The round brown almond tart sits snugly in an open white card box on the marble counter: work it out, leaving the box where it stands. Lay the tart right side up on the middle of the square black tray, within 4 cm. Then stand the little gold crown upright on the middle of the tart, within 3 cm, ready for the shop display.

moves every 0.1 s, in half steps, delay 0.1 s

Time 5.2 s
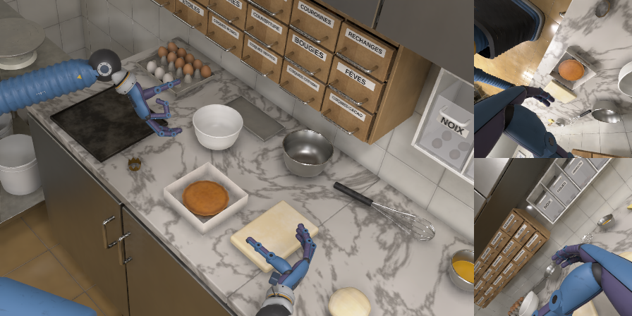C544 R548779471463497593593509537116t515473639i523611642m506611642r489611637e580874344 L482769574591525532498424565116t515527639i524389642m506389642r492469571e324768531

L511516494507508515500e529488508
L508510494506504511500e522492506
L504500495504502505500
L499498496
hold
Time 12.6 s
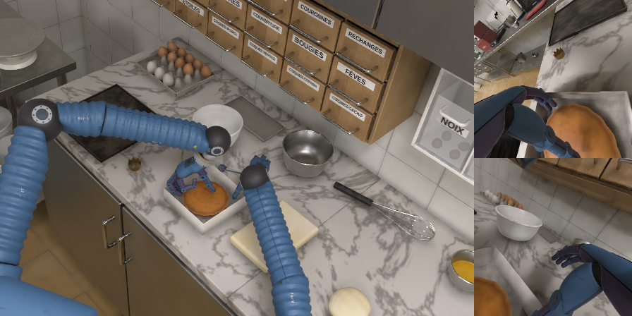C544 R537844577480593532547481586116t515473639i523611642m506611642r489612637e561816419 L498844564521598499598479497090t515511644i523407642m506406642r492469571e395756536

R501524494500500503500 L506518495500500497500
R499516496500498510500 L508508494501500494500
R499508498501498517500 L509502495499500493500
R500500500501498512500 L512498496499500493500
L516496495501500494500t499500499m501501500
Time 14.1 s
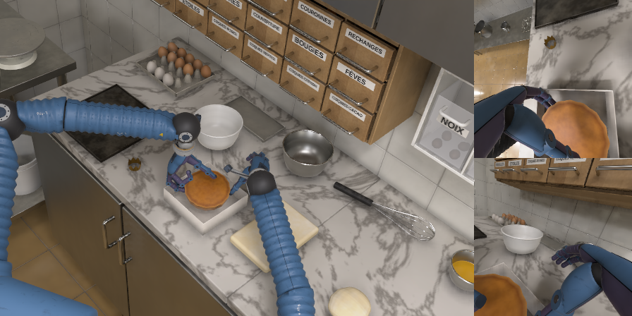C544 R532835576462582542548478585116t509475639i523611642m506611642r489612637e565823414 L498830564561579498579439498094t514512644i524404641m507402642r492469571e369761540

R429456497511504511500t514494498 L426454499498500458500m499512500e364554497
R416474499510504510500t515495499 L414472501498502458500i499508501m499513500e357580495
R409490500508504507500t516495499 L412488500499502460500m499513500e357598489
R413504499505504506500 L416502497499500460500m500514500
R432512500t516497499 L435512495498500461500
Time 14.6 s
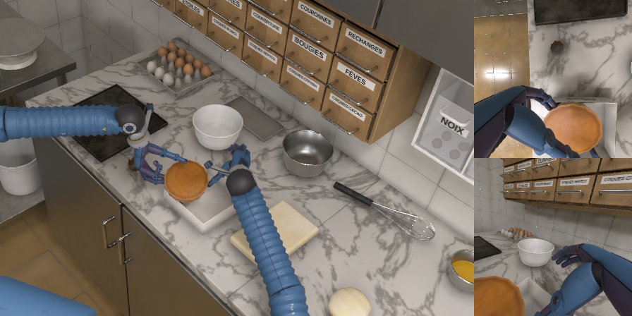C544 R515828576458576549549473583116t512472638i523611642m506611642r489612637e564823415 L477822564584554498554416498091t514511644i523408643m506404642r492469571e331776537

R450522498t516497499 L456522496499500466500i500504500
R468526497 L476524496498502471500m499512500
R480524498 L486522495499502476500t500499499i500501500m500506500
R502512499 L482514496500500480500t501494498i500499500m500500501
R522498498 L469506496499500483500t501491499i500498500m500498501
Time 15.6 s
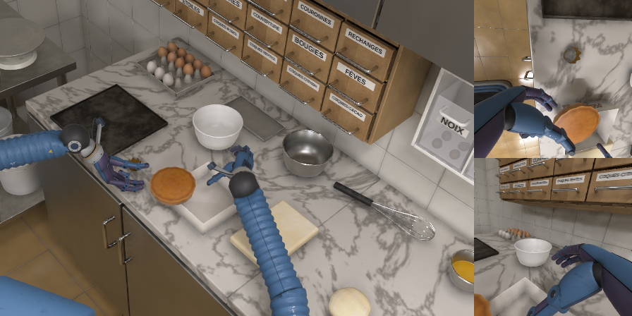C544 R521827576457575551551474582116t520472638i523611642m506611642r489612637e565825414 L455829565598519497519402499074t515496643i523409643m506406642r492469571e296814525

R516486498 L495500496t500499500
Lt500493501i500504499m500505499r500500499
R498494497 Lt500499500i500501500m500501500r499500500
Lt500499500i500503500m500504500r500500501
Li500505500m500505500r500500501
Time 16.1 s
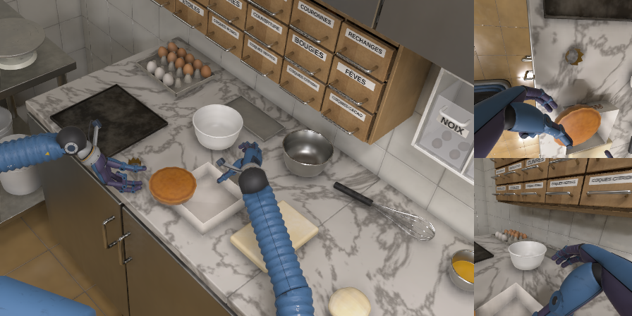C544 R525825576457575551551474582116t515473639i523611642m506611642r489612637e566822413 L454830565598517497517402500065t515490644i523411642m506409642r491469570e294817523

L499494496i500509500m500509500
R499496496 Li500510500m500510500
L499494496i500511500m500511500
Li500505500m500505500
Li500504500m500505500
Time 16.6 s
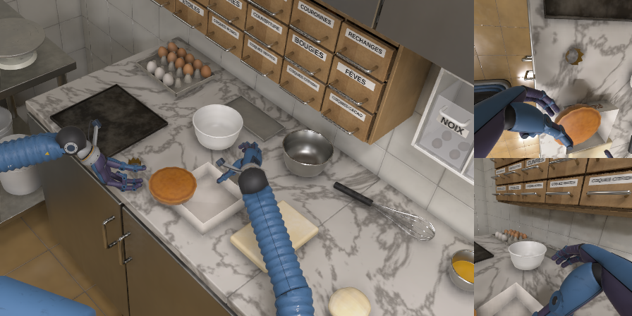C544 R525825576457575551551474582116t515473639i523611642m506611642r489612637e566822413 L454830565598517497517402500051t515490644i523425642m506423642r491469571e294818523

L500496497t500493501i500503499r500500499
Lt500483501i499508498m500507498r500500496
Lt500501500i501500500m500501500r500500499
Li501497501r500500501
hold
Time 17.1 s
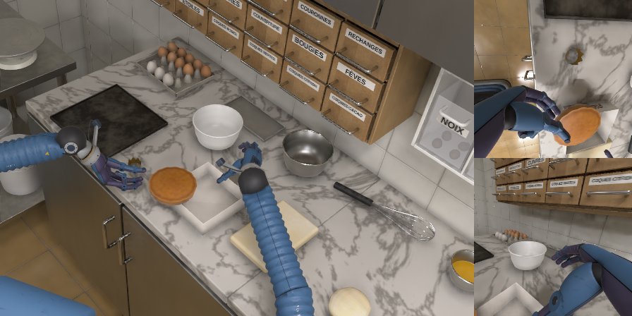C544 R525825576457575551551474582116t515473639i523611642m506611642r489612637e566822413 L454830565598517497517402500040t515484645i524430641m506428641r491469569e294817523

hold
hold
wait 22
R515492468 L505514496500500497500
R533488439 L512532496499500496500
R547486420 L525534496501500494500
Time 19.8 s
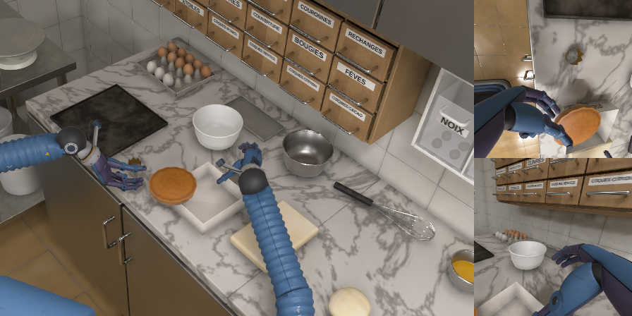C544 R526824574457575551551474582116t515473639i523611642m506611642r489612637e567822411 L455831565599517497517401500048t515490644i524427642m506427642r491469570e294818523

R548486415 L536528495501500494500
R548486412 L540516497501500494500
R546488416 L540502497499500496500
R538490428 L539496495500500497500
R530492444 L535496496500500497500
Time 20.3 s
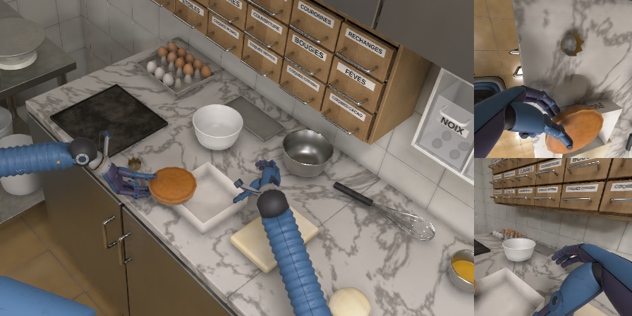C544 R539821552458575551552473581116t515473639i523611642m506611642r489612637e580823390 L464838564599512497512401500048t515490644i524427642m506427642r491469570e299812526

R517492467 L519498498
hold
hold
R499496498 Lt500499500i500502500m500501500
Lt500496500i500505500m500505500
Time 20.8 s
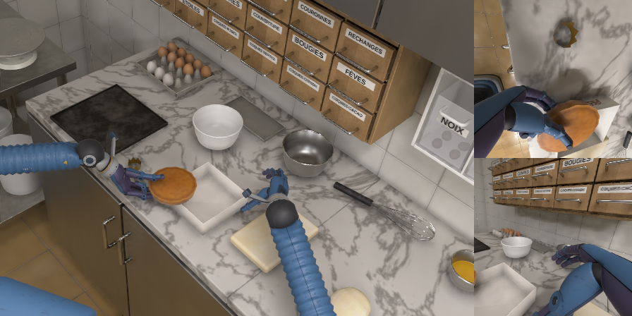C544 R542821545457575551551474582116t515473639i523611642m506611642r489612637e583823383 L469838564599510497510401500048t515490644i524427642m506427642r491469570e302809529

R502496496 L502494496
Lt500496500i500505500m500505500
Lt500495500i500505500m500505500
Lt500495500i499500500m501500500
Lt500495500m500498500
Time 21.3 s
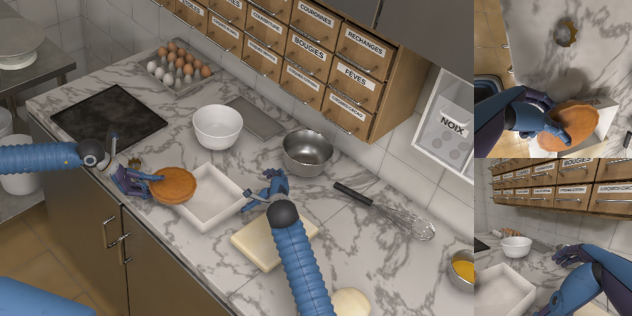C544 R543821545457575551551474582116t515473639i523611642m506611642r489612637e583823383 L469838564599511497511401500036t515484644i524433642m506433642r491469570e302808529

Lt500495500
Lt500495500
Lt500499500m500501500
Lt500497500i500503499m500503499r500500499
Lt500492500i500506498m500505498r500500496
L499492496t500490500i500506498m500505498
L498472497500500497500r500500496
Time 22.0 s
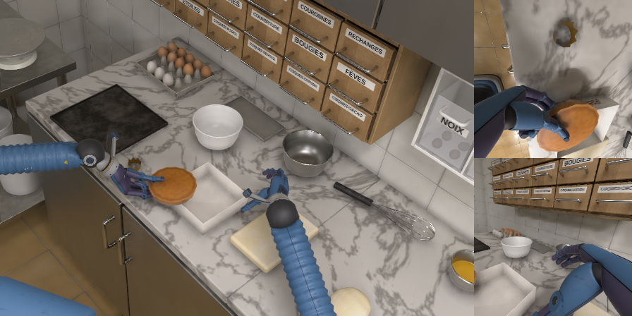C544 R543821545457575551551474582116t515473639i523611642m506611642r489612637e583823383 L469838564599511497511401500030t515477644i524432642m506432642r491469569e302808529

L498446497501500494500t501491500i499507499m500506499r500499496
L498428497501500492500t501493500
L498424497501500492500i499508498m500507498r500499497
L499448496r500499497
hold
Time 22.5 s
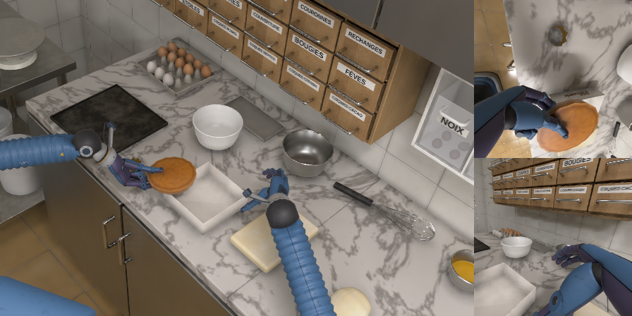C544 R543821545457575551551474582116t515473639i523611642m506611642r489612637e583823383 L468825564600506497506400500025t515473645i524433642m506433642r491467563e301808528

Lt500494500i499506499r500499497
L499496498500500497500
Lm500504499r500498498
hold
hold
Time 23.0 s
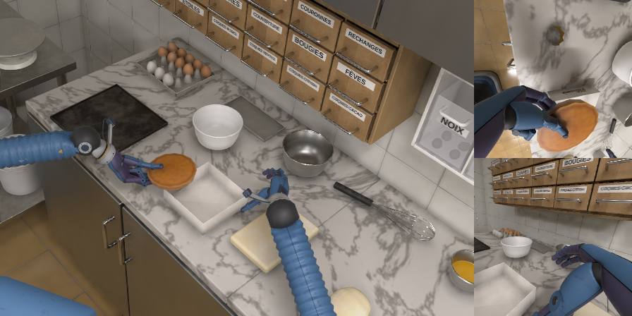C544 R543821545457575551551474582116t515473639i523611642m506611642r489612637e583823383 L468823564600505497505400500024t515472645i524434642m506434642r491466558e301808528

hold
hold
hold
hold
hold
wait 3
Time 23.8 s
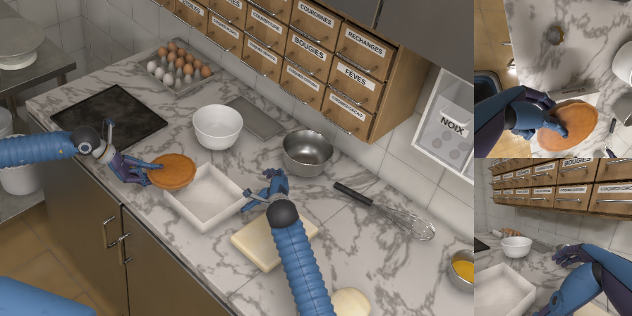C544 R543821545457575551551474582116t515473639i523611642m506611642r489612637e583823383 L468823564600505497505400500024t515472645i524434642m507434642r491465558e301808528

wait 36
L483494523500494500500
L466494551500486500500
L453494570499482498500
L448492576499480498500
L446492580500480500500
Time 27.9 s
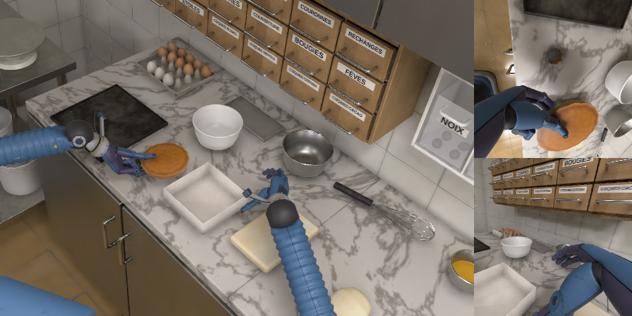C544 R543821545457575551551474582116t515473639i523611642m506611642r489612637e583823383 L460823577600505507505400501024t515472645i523434642m507434642r491465558e298811526

L447492582500480500500
L448492580500480500500
L448492580500478500500
L448492580500478500500
L448492580502478499500
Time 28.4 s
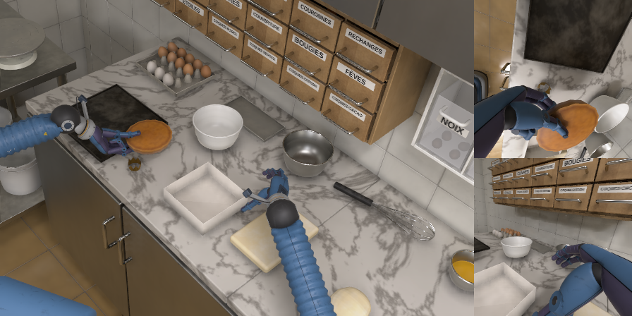C544 R543821545457575551551474582116t515473639i523611642m506611642r489612637e583823383 L446822601596506526506400502024t515472645i523434642m507434642r491465558e295816524

L447492582502478499500
L447492582500480500500
L448492580500480500500
L448492580500478500500
L448498580500480503500
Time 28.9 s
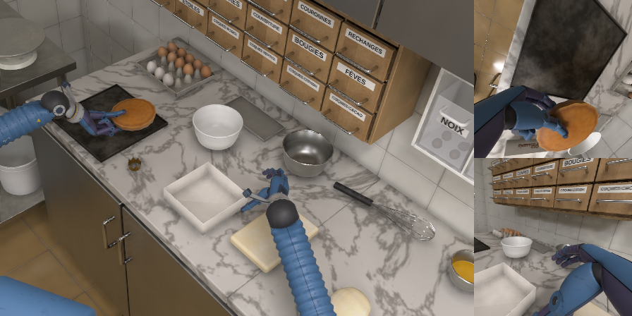C544 R543821545457575551551474582116t515473639i523611642m506611642r489612637e583823383 L431822625590506543505400504024t515472645i523434642m507434642r491465558e295816523

L450506579498482504500
Re496500508 L453522577496486508500e525476519
L458538573494490512500
L461558573489492519500
L470558559488496520500
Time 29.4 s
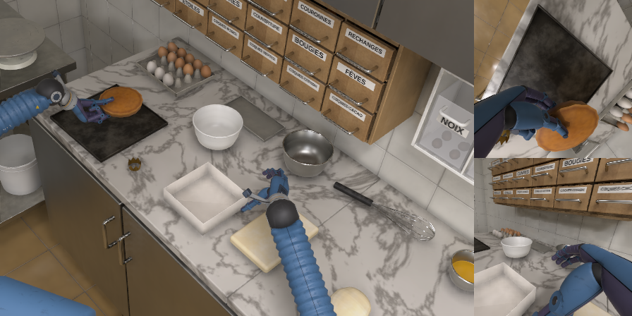C544 R543821545457575551551474582116t515473639i523611642m506611642r489612637e583823383 L418830648583515553513401509024t515472645i523434642m507434642r491465558e299811526

L485544532489498519500
L495530514488500517500
L502520503489500516500
R499496496 L504514499492500516500t501496500i500504499m499503499
L504506499489498519500t500499500i500501500m500501500
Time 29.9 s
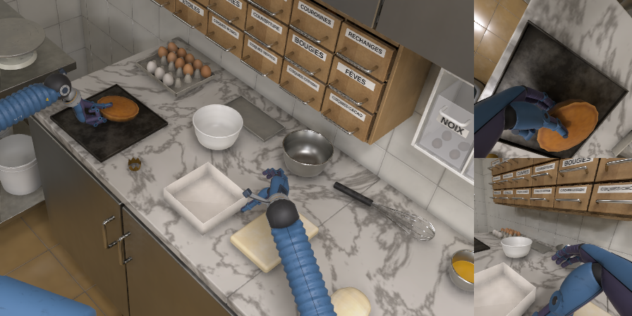C544 R543821545457575551551474582116t515473639i523611642m506611642r489612637e583823383 L415842655579535551529406520024t515472645i524434642m507434642r491465558e308803532

L507498499486498521500t500501500i500499500m500499500e552468525
L506494501486500521500
L506496501486500524500
L508494501486500524500
L507494499486500524500t500502500i500500499m500499499
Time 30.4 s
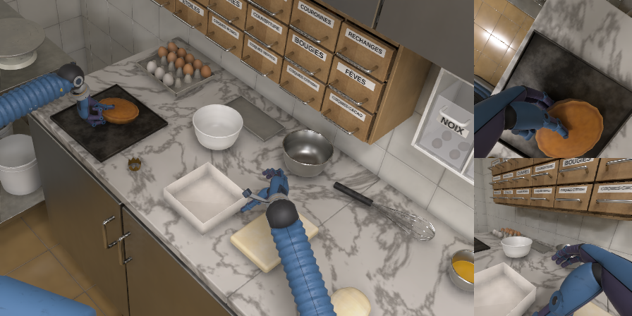C544 R543821545457575551551474582116t515473639i523611642m506611642r489612637e583823383 L416844656569556545547417531027t515473645i524431643m506432642r491465558e320794537

L499492496486500521500t500506500i500496499m500495499r500500501
L491492492488500520500t500506500i500499499m500498499r500502503
L483494488491500517500t500509500i499496500m500497500r500502505
L478494482491500515500t500511499i499494500m500494499r500502506
L473496478493500511500t500512499i499489500m500490500r500501507
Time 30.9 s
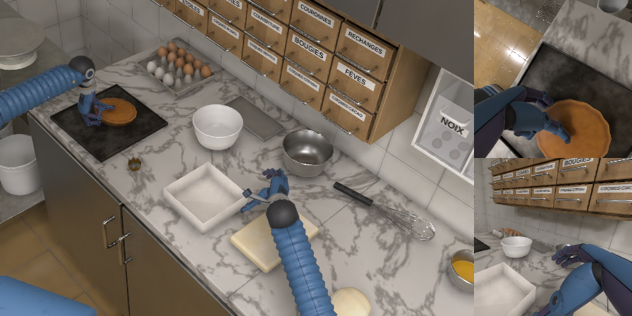C544 R543821545457575551551474582116t515473639i523611642m506611642r489612637e583823383 L414845654558572538560431540042t515483645i523426642m507426642r491467562e330787540

L474494480496500508500t500512499i500487500m500487500r500502506
L482496486496500505500t500511498i500486499m500486499r500501504
Lt500509498i500488499m500486499r500501502
L499498496i500491499
Li501493500m499493500r500500501
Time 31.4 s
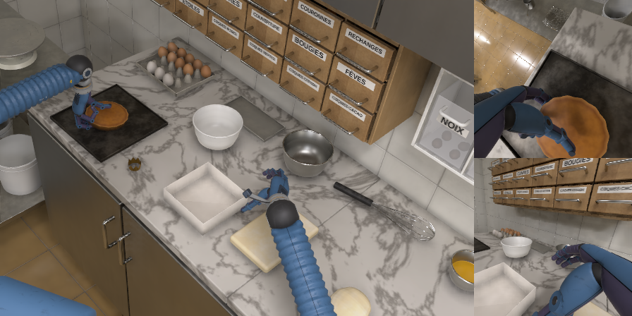C544 R543821544457575551551474582116t515473639i523611642m506611642r489612637e583823383 L410845651554576535564435542075t515499643i523409641m507409641r491469570e329786539

Li501495501
L498500497i501496501m499496501
L483494488498500501500
L462484474496500505500m500497502
L462452471496500511500i501498500m501499501e488498494
